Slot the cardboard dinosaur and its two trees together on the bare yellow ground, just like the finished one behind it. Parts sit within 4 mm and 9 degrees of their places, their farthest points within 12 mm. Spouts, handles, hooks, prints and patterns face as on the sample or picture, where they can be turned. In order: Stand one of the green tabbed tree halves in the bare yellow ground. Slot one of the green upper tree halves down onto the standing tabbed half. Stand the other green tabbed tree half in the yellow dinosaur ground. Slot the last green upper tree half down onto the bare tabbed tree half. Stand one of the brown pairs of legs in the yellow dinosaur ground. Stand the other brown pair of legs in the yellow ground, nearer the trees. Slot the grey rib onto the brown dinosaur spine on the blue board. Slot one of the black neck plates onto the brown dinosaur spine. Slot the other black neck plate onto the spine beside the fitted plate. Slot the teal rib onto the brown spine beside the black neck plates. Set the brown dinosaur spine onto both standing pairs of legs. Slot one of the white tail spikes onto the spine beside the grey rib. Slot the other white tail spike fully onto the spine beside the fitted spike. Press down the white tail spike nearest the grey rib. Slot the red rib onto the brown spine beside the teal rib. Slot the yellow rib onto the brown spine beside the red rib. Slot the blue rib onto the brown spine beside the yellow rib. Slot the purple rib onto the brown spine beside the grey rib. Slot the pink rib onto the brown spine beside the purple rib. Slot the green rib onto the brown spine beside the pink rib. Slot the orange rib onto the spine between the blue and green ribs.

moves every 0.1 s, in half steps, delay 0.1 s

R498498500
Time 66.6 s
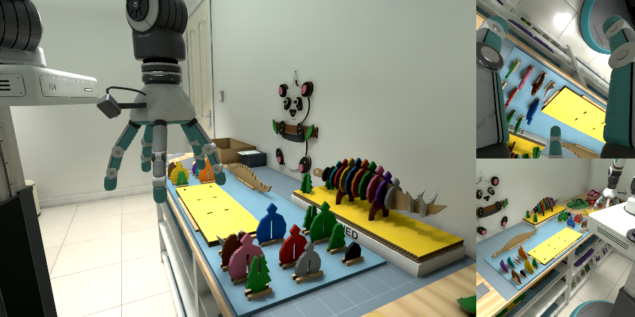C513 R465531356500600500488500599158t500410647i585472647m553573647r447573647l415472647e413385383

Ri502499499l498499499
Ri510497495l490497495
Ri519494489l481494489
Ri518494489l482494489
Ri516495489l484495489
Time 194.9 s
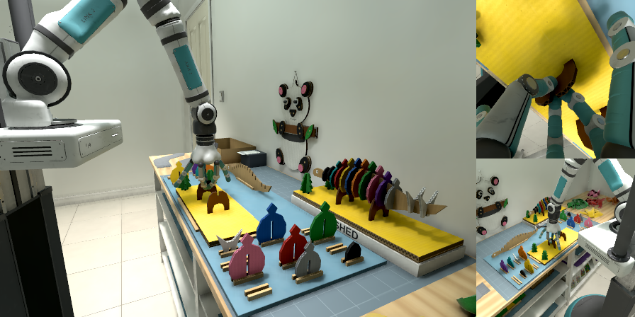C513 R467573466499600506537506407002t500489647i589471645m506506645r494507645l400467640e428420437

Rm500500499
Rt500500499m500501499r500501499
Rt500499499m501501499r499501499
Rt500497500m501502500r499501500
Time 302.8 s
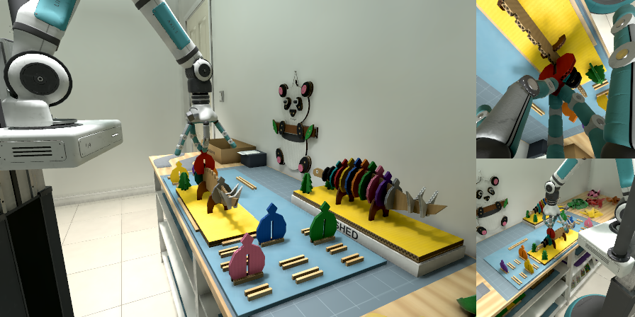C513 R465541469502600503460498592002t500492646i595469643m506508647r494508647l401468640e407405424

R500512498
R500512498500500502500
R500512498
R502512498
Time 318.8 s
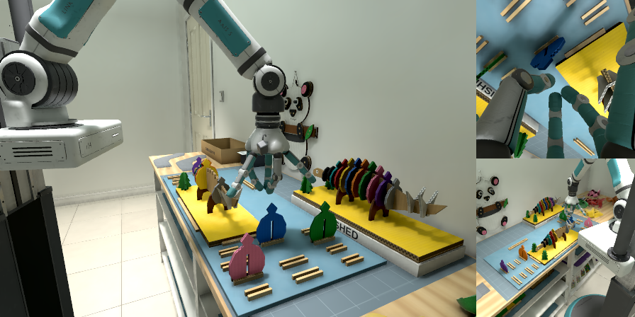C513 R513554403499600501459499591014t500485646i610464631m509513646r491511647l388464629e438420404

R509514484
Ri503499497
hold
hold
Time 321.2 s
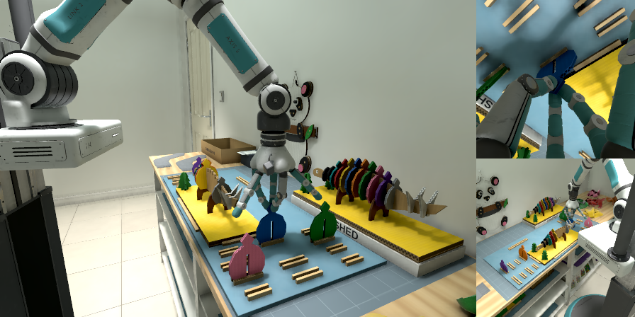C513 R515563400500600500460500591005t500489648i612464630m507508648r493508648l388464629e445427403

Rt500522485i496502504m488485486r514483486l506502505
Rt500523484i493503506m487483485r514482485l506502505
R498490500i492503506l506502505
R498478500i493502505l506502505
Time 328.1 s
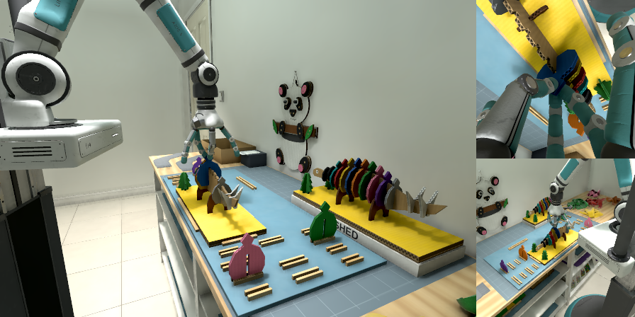C513 R470545459501600502458499591002t500491646i589471645m506508647r495507647l411471645e411406422

R498512498t502521486
R498514498t502521486
R498514498t502521485
R498512498t502521485
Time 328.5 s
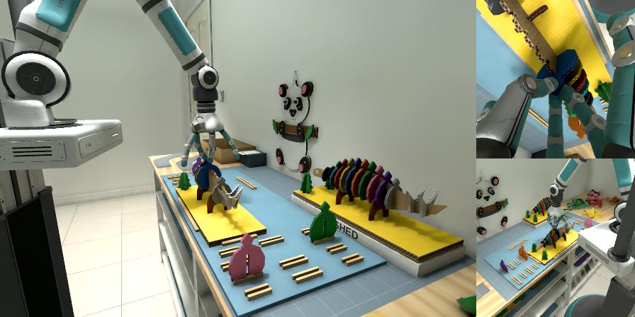C513 R470547459501600502458499591002t500491646i589471645m506508647r495507647l411471645e412407423

R498512498t502521485
R498510498t502521485
Rt502521485r516479480
Rt502521485
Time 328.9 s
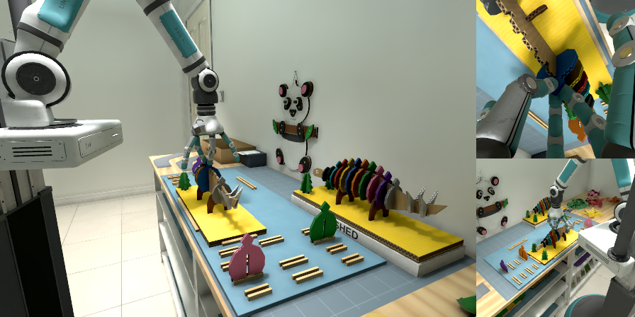C513 R470549459501600502458499591002t500491646i589471645m506508647r495507646l411471645e414408424

Rt502521485
Rt502521485
R498504496t501511493m494494495r509489491
R498508496t500501500m500499500r500499500
Rt500499500m500501500r500501500
R498508498
Rt500499499m500500499r500500499
Rt500499499i502499499m501501499r500500499l498500499
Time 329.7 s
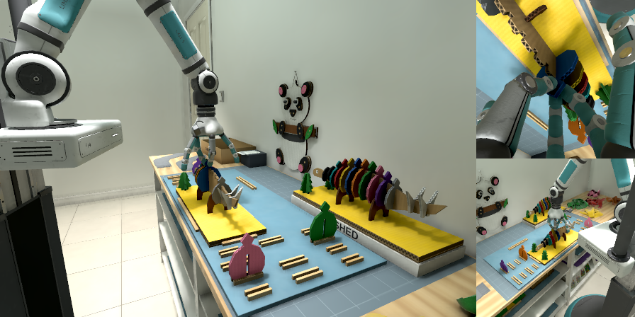C513 R470550459501600502458499591006t500489646i589471645m507509647r493509647l411471645e414408425

Rt500496499m502503499r498503499
Rt500496500
Rt500498500m501502500r498503500
Rt500501501r498503501
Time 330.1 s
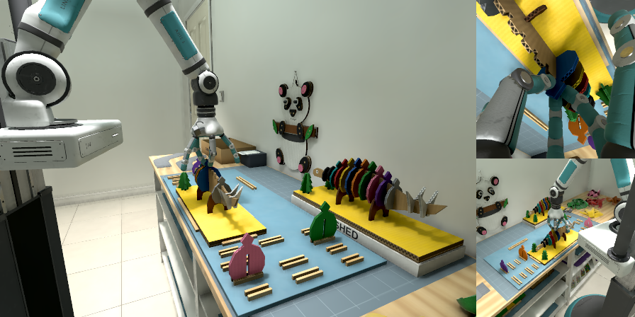C513 R470550459501600502458499591012t500485646i590471644m509511646r492510646l410471644e414408425

hold
R498492498t500501500
R498482498
R498468500i505499498l495498498
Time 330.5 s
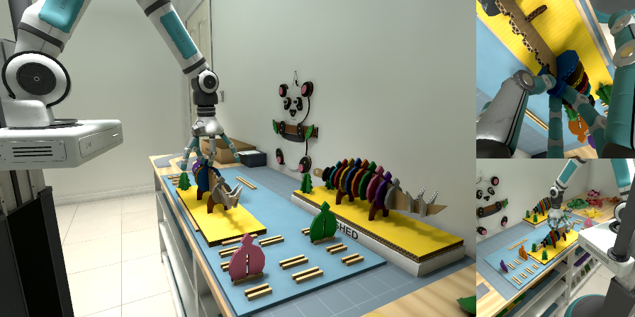C513 R470549459501600502458499591013t500487646i590471644m509512646r491512647l409471644e414408425

R498452504t500499500i513496492r500499500l487495492
R493450522i516495490l487495492
R485462546t500499501i515495489l488496492
R480482573500500502500i511496492l491497494
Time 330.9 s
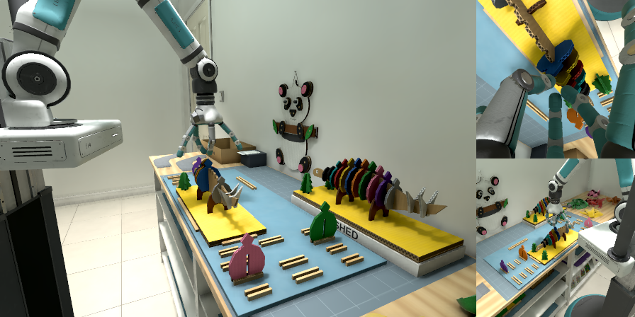C513 R469540463501600502458499591013t500486646i604466637m509512646r491512647l398467637e408406422

R477502597l493498494
R472518611i503499497l495498495
R470526617500502500500i501500499
R470528617i501500499l496499496
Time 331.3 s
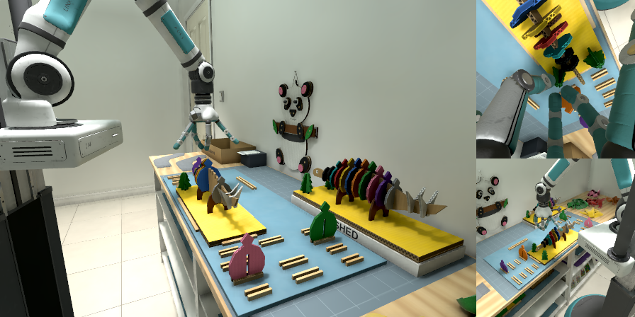C513 R464542485501600501458499591013t500486647i611464631m509512646r491512647l391464633e409408431

R470528617i504499496l496499496
R470528617t500499500i504499496
R468528619500500502500i503499497
R468528619
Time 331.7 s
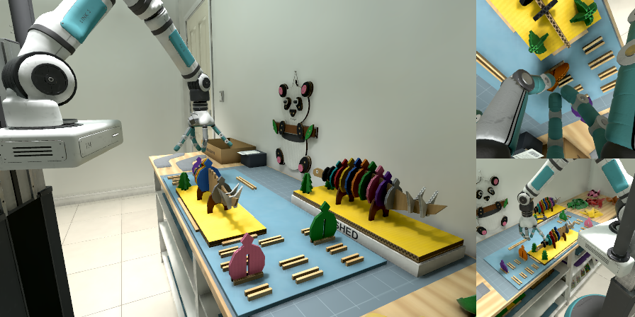C513 R458548511501600500459500591013t500485647i611464631m509512646r491512647l392465633e412416447

R470528619
R470526615502502500500l494498494
R472526611
R475524597l496499496
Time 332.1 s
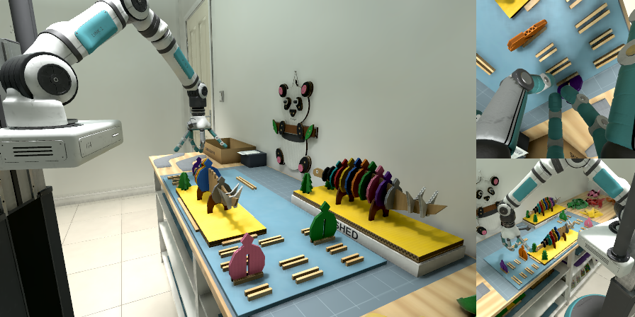C513 R451555538500600499460501592014t500485647i611464631m509512646r491512647l391464632e413429463

R479522579l496499496
R486518552
R491516526l496499496
R496512508
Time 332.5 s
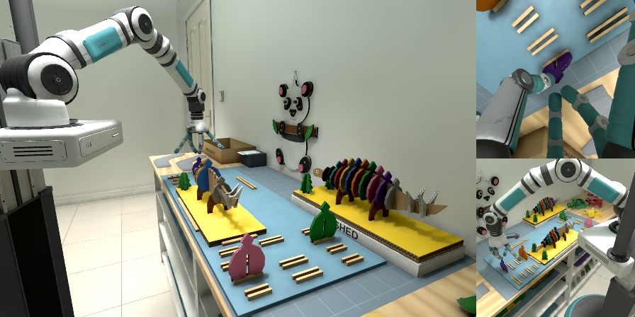C513 R447560554500600500460500592014t500485647i612464630m509512646r491512647l390464632e412442474

hold
R498500498500500500500
hold
hold
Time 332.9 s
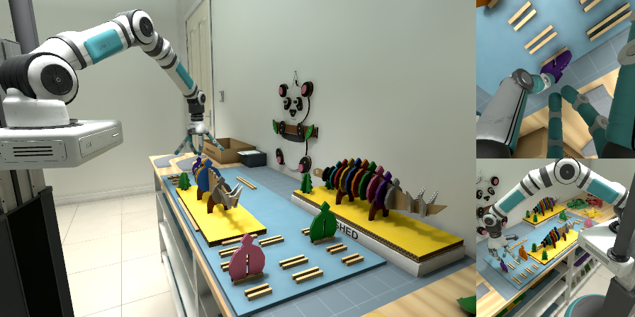C513 R447561554500600500460500592014t500485647i612464630m509512646r491512647l390464632e412444475

R500502498
R500508500
R498516500
R498520498
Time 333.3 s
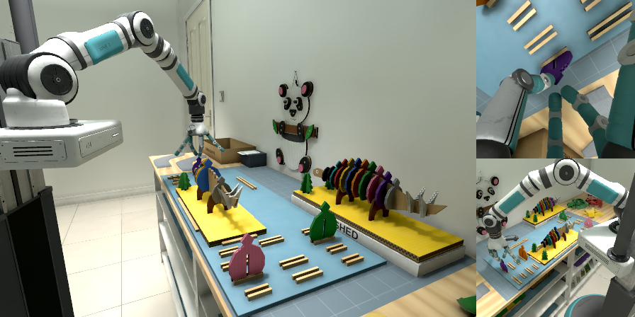C513 R447563555500600500460500592014t500485647i612464630m509512646r491512647l390464632e412444476

R498520496
R498516498t500502500i501499499m499499500r501499500l497499497
R498510498t500505500m497497500r503496500
R498504498t500506500
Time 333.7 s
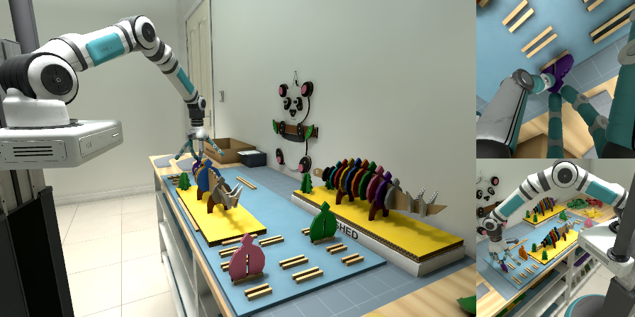C513 R447567555500600500460500592013t500486647i612464630m509511646r491511647l390464632e413447477

Rt500506500i501500499m497496500r504496500
Rm497496500r504496500
Rt500505497m497497498r503496497
Rt500513491i499501501m493491492r508490492l500500499
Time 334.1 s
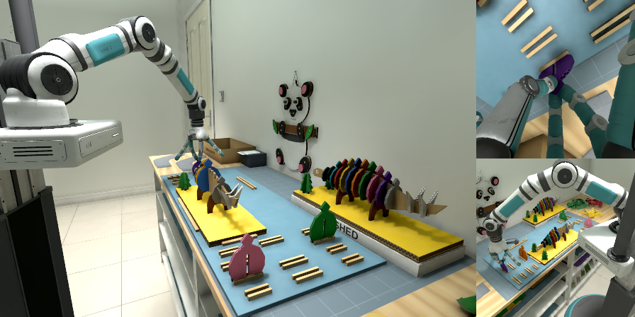C513 R447568555500600500460500592005t500490648i611464631m507509648r493509648l390464632e413447477

Rt500521484i496501503m488485486r512484486l503501502
R500498498t500523483i494502505m487484486r513483485l505502504
R500496498i494502505m488484487l505501504
R498488498t500521485i496501503l503501502
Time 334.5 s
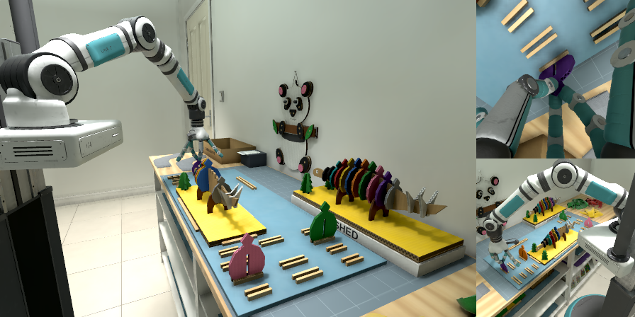C513 R447568555500600500460500592002t500492646i604466637m506508646r494508646l397467638e413448477

R498474498i498501502l501500501
R498450498l501500501
R498428496i498501501l503501502
R500404492l501500501
